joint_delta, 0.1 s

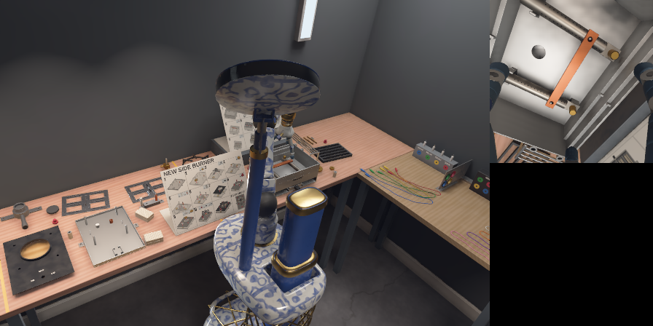R joints 24 35 -37 78 22 73 -63, 417 -384 168, 1 0 -100, 100 1 1, 142, tips 0 -82 146, 71 41 147, -71 41 146. Torso joints 510. Base. Camera -820 757 1202, 67 -49 -57, -54 -84 8

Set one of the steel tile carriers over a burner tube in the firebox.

R497498500504499498502500t500505500i498498500m503498500 B500500500
